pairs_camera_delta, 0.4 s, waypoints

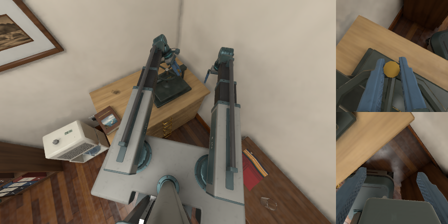R 323 -220 868, 0 45 89, 98 19 -10, 80. L 80 -289 855, 53 56 64, -38 83 -41, 21. Camera 1607, 0 -44 -90

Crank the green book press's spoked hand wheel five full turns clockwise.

R: position x=+0 y=+0 z=+0 rotation rx=+0.1 ry=+0.1 rz=+0.0 | L: position x=-94 y=+35 z=-18 rotation rx=+0.1 ry=+0.2 rz=-0.2 grip=-5
